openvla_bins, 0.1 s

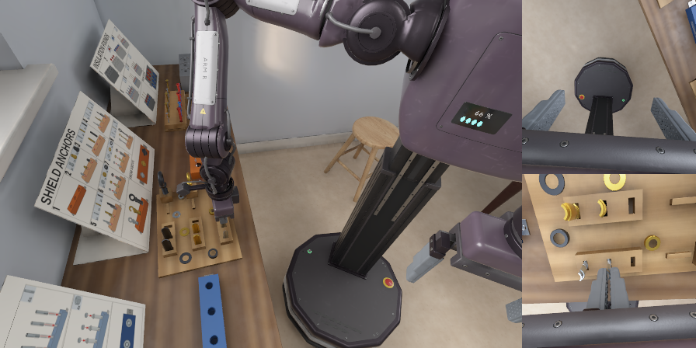R -106 123 766, -5 67 74, -26 -73 64, 3. L 258 149 347, -5 66 75, -92 -32 23, 110. Base. Camera 730, 5 -66 -75

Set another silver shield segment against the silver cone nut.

128 122 123 128 128 128 0 128 128 128 128 128 128 255 128 128 128
